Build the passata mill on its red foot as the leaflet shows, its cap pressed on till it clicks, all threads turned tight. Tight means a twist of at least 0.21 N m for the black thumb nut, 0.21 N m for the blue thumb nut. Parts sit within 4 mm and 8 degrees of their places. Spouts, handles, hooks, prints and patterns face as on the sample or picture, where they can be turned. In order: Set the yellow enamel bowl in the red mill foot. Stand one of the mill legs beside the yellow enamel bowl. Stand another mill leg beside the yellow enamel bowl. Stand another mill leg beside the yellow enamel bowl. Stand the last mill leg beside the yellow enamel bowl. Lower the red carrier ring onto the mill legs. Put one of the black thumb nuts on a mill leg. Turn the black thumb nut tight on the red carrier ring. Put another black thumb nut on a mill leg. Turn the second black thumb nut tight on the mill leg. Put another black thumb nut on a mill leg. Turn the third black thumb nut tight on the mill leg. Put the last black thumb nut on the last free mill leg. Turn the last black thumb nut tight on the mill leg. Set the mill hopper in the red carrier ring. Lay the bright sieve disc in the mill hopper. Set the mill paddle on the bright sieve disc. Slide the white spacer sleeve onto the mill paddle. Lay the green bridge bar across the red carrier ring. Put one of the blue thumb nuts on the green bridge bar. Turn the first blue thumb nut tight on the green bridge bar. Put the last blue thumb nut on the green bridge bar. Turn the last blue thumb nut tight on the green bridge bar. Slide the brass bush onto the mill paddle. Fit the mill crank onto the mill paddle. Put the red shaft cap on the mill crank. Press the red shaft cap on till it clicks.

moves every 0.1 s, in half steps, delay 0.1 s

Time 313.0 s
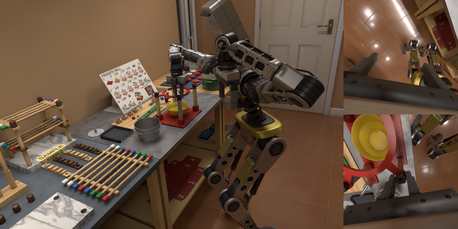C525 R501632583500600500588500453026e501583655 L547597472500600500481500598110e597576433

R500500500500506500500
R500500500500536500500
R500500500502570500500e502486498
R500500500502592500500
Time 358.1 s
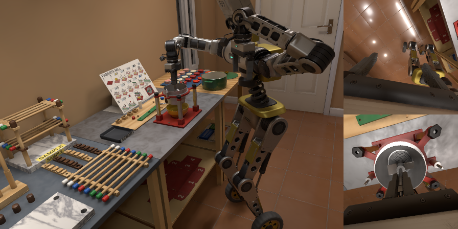C525 R496622613500600500551500586011e514574682 L567580500500600500478500598110e618560463

hold
R500506500
R500514500
R500518500
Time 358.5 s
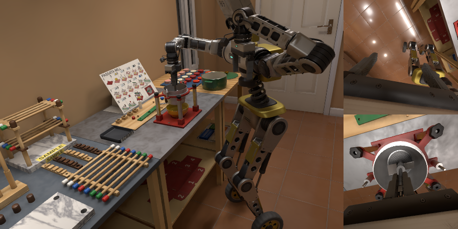C525 R496624613500600500551500586011e514575682 L567580500500600500478500598110e618560463

R500516500
R500508500
hold
hold
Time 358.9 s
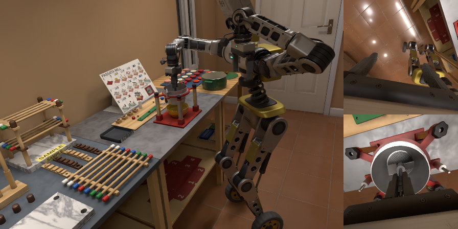C525 R496627613500600500551500586011e514576682 L567580500500600500478500598110e618560463

R500506500
R500514500
R500516500
R500514500
R500508500
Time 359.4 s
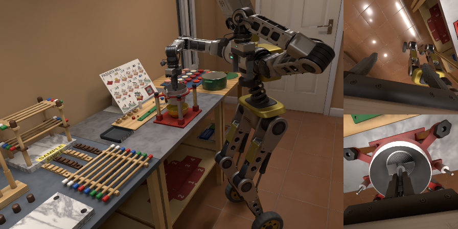C525 R496629613500600500551500586011e514577682 L567580500500600500478500598110e618560463

hold
R500500500
hold
R500500500500500500511
hold
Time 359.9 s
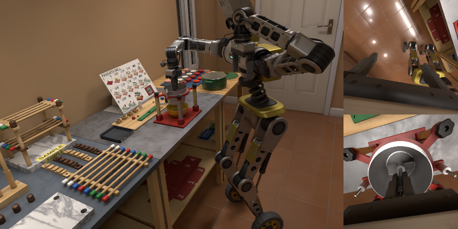C525 R496630613500600500551500586011e514577682 L567580500500600500478500598110e618560463

hold
hold
hold
hold
R500486500
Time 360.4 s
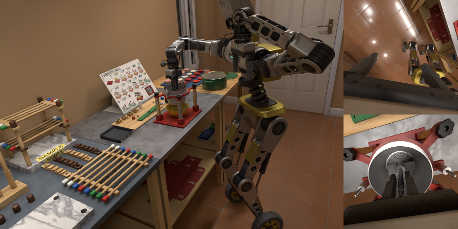C525 R496630613500600500551500586022e514577682 L567580500500600500478500598110e618560463

R500468500
R500442500
R500420500
R498420500
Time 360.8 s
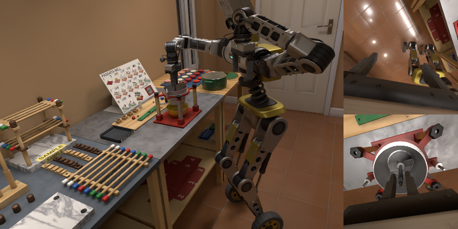C525 R496620613500600500551500586022e514575682 L567580500500600500478500598110e618560463

R493436503502498500503e501470494
R474468518502494502500
R454500532501492504500
R433526545501492504500
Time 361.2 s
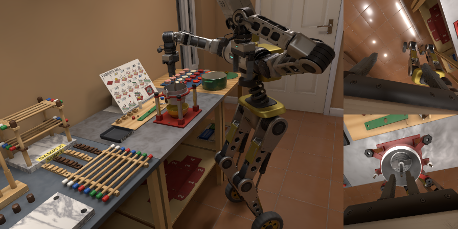C525 R492610615498600501548500588025e515569682 L567581500500600500478500598110e618560463

R422542551501492504504
R419550552503492507500
R419552554503492507500
R419552554501492506500
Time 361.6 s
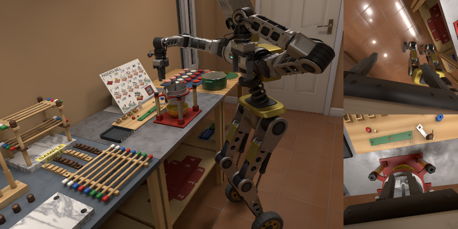C525 R477617625496600502543500590029e516574685 L567580500500600500478500598110e618560463

R419552554501492506503
R419552552503492507500
R419552552503492507500
R419552552503492507500e487510483
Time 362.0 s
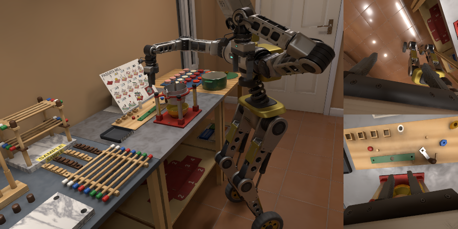C525 R457630638491600503537501593032e516579685 L567580500500600500478500598110e618560463

R419554552503492507504
R418554550503492507500
R422558549503492507500
R438562540503492507500
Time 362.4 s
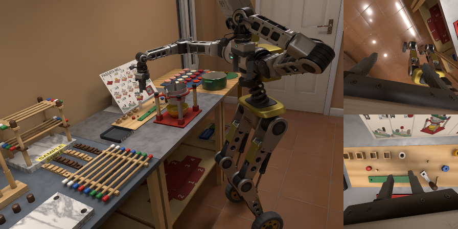C525 R441641649488599504532500595036e512582680 L567580500500600500478500598110e618560463

R456562529503492507500
R475552514
R491536503
R498518498
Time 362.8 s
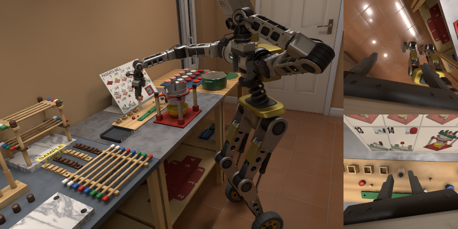C525 R431654655484599505527500596036e508588673 L567580500500600500478500598110e618560463

hold
hold
hold
R500508500
R500518500
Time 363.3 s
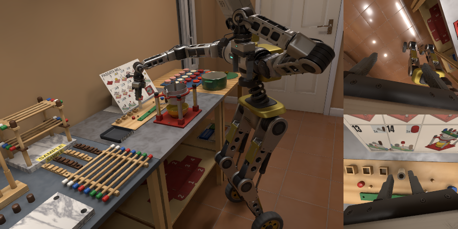C525 R431656655484599505527500596036e508589673 L567580500500600500478500598110e618560463

R500532500500498500500
R500540498
R500534498500500502500
R500522500
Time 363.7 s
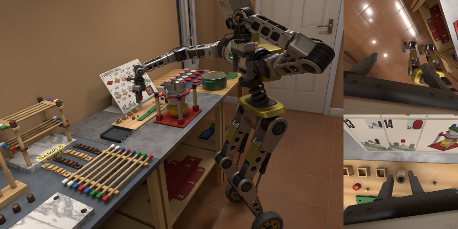C525 R431662655484599505526500596036e508592672 L567580500500600500478500598110e618560463

R500514500
hold
R500502500
R500500500500500500464
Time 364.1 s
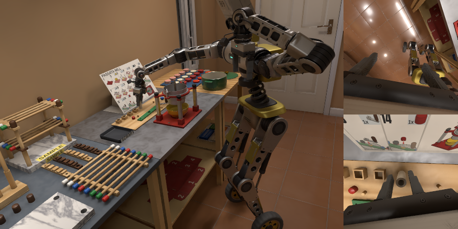C525 R431666655483598505527500596036e508594671 L567580500500600500478500598110e618560463

hold
hold
hold
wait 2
R500486500
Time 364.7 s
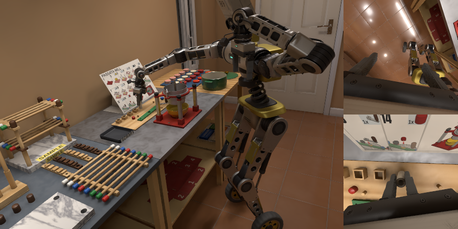C525 R431666655483598505527500596020e508594671 L567580500500600500478500598110e618560463

R500468500
R500444502500498500500
R502428498500494500500
R519422487500486500500
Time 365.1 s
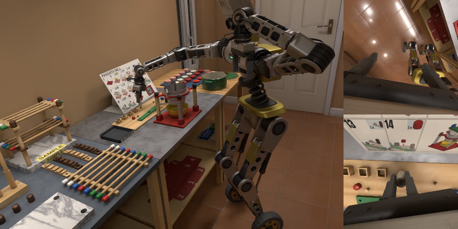C525 R431659655483598505526500597020e508591673 L567580500500600500478500598110e618560463

R538424472500476498500
R556428461500470498500
R567430453500468500500
R574434450498468500500
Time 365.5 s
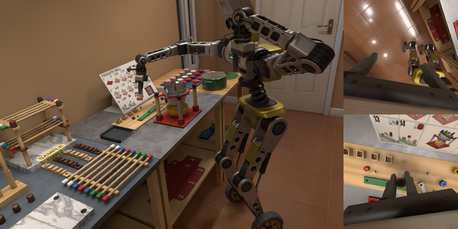C525 R439642650483598502510500600020e513584681 L567580500500600500478500598110e618560463

R574436448498468498500
R574436448500468498500e519474520
R574436448500468498500
R577438447500470498500
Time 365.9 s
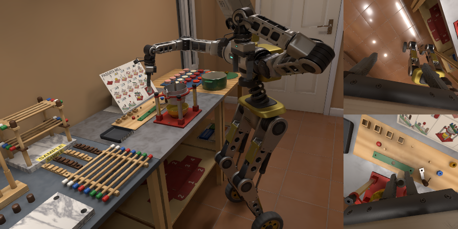C525 R455627639482598498485500599020e519578688 L567581500500600500478500598110e618560463

R575438446498470498500
R575436446498468498500
R575436446500468498500
R577436447500468498500
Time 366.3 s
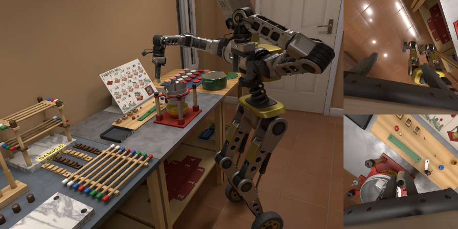C525 R472613627483598493462500593020e521574690 L567580500500600500478500598110e618560463

R574438448500468498500
R572448450500466498500
R565462453498466498500e491474482
R544494469498474498500
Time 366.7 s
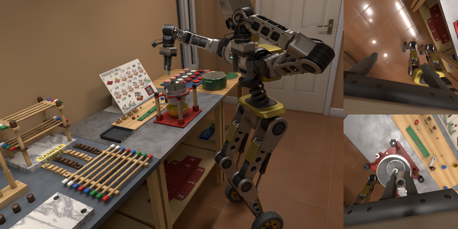C525 R489600616486598490441499580020e519569686 L567580500500600500478500598110e618560463

R521524486500482500500
R507536495
R502532498
R500518498
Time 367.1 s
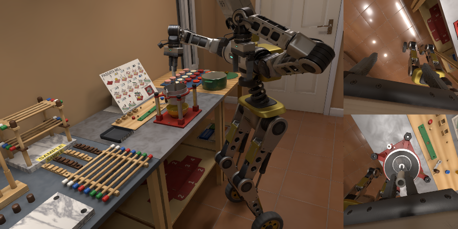C525 R495602612487599488430499571020e518569686 L567580500500600500478500598110e618560463

hold
hold
hold
R500510500
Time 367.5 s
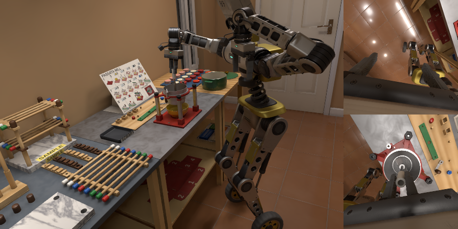C525 R495605612487599488430500571020e518570686 L567580500500600500478500598110e618560463

R500522500
R500528500
R500530500
R500530500
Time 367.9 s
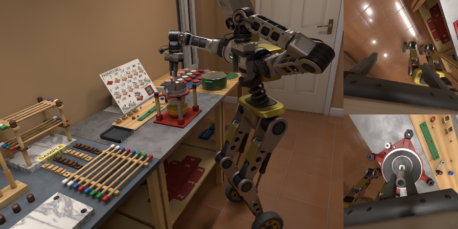C525 R495610612487599488430499571020e518571687 L567580500500600500478500598110e618560463

R500524502
R500514502
hold
hold
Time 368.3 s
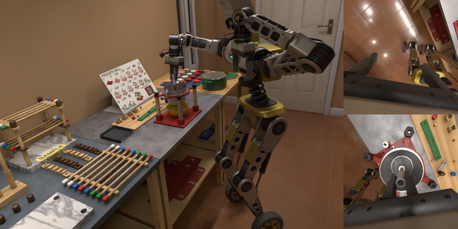C525 R495614612487599488430500571020e519573687 L567580500500600500478500598110e618560463

hold
R500510500
R500524500
R500542500
R500554500
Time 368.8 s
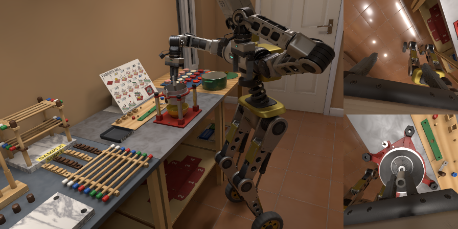C525 R495615612487598488430500571020e519574688 L567580500500600500478500598110e618560463

R500558500
R500556500
R500542500e502510502
R500526500e502502502
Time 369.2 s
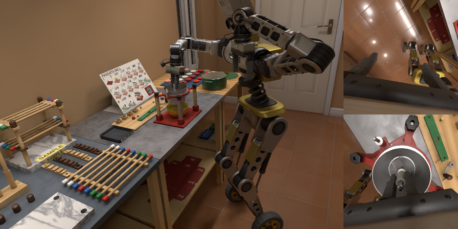C525 R495629612488599488430500571020e519579688 L567580500500600500478500598110e618560463

R500512500
hold
hold
R500502500500500500512
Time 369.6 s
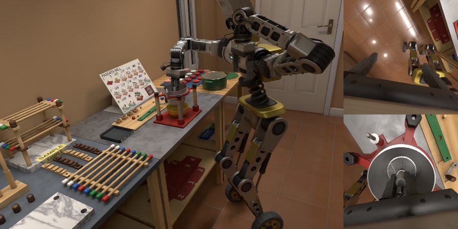C525 R495632612487598488430499571020e519579689 L567580500500600500478500598110e618560463

hold
hold
hold
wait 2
R500486500
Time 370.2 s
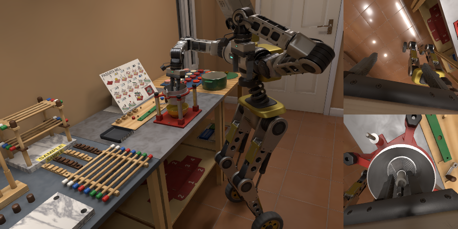C525 R495633612487598488430500571032e519579689 L567580500500600500478500598110e618560463

R500468500
R500450500500498498500
R494438499500498498503
R471442491502496498500
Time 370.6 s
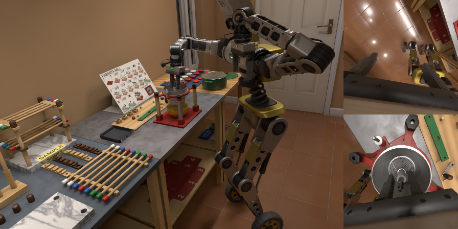C525 R495626612488599488429500571032e519577688 L567580500500600500478500598110e618560463

R444452482505494497505
R419468475507492497500
R405482475507490497503
R400500490507490497500e469492448
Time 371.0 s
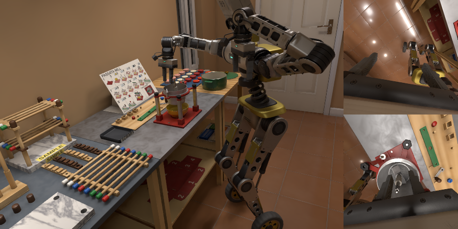C525 R486616609490599490427499568038e513573680 L567580500500600500478500598110e618560463

R401514510507490497503e477496457
R412530537505490497500
R426546558505492497500
R442560571507492497500
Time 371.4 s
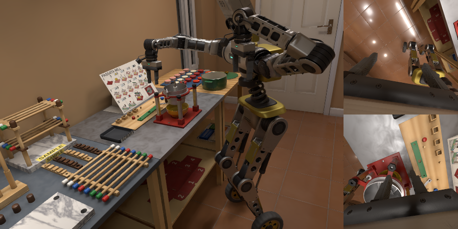C525 R465616609494600494422499562044e508573671 L567581500500600500478500598110e618560463

R454568573507492497503
R465580561505492497500
R476592544505492497500
R484600532507492497500
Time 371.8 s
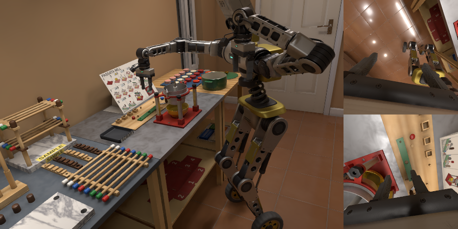C525 R453630623497600498418499557047e508580672 L567580500500600500478500598110e618560463

R490602521507490497500
R494598511505492497500
R497590506503494496500
R500566502502496498500
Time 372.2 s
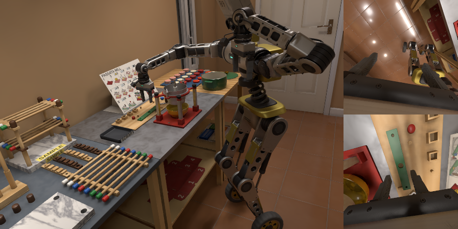C525 R449655630501600503414500551047e507589670 L567580500500600500478500598110e618560463

R500540500
R500516500
hold
hold
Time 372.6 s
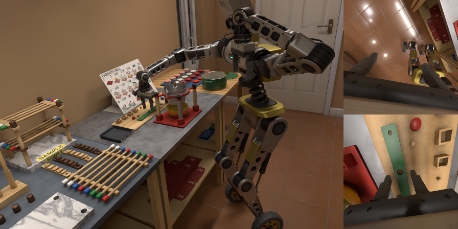C525 R449665630502600504413500549047e506593667 L567580500500600500478500598110e618560463

R500512498
R500526498
R502530500
R502526500
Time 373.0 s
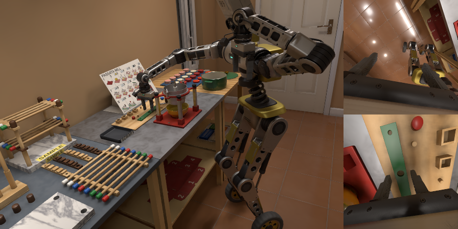C525 R449668630502600504413500549047e506594667 L567580500500600500478500598110e618560463

R500518500
R498508500
R500502500
hold
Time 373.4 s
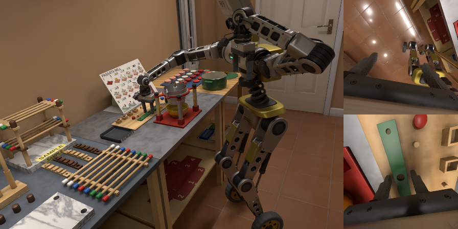C525 R449672630502600504413500549047e506596666 L567580500500600500478500598110e618560463

hold
R500500500500500500460
R500500500500500500460
R500500500500500500460
R500500500500500500490
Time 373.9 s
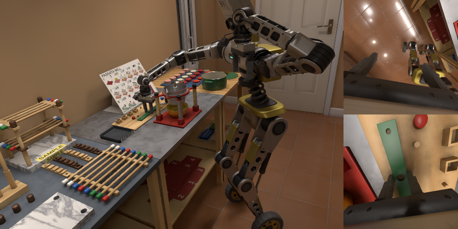C525 R449672630502600504413500549031e506596666 L567580500500600500478500598110e618560463

R500500500500500500490
R500500500500500500490
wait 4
R500488500
R500472500
R500444500e503468515
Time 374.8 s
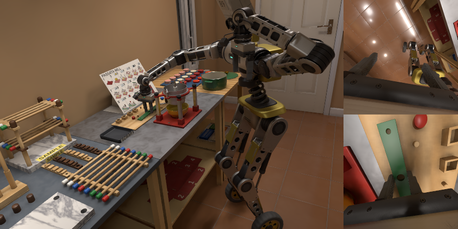C525 R450670630502600504413500549032e506596666 L567580500500600500478500598110e618560463

R504420499498500502500e502458521
R511406494
R520402491
R531402487
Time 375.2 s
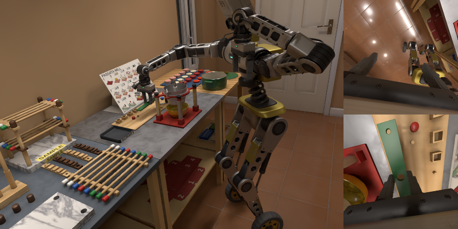C525 R451653629501600503413499549032e507588671 L567580500500600500478500598110e618560463

R539406485498500500500
R548412482
R555416479
R559420478498500500500
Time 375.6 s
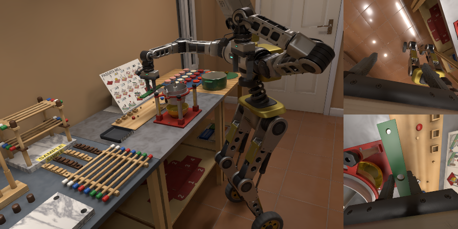C525 R459634626500600502413499549032e510580676 L567580500500600500478500598110e618560463

R563422477
R568426474
R570430472500502500500e511468508
R574438471498502500500
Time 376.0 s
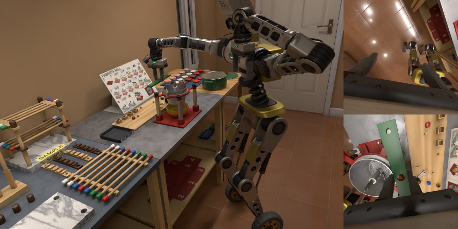C525 R473617621500600501413499549032e513574680 L567580500500600500478500598110e618560463

R579446470498500500500
R574460471
R565478475498500500500
R544508484
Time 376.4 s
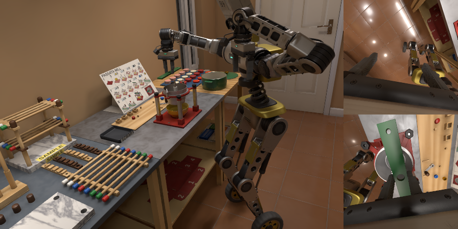C525 R492605615499600500413499550032e514569681 L567580500500600500478500598110e618560463

R520532489
R505538495
R500530498
R500516500
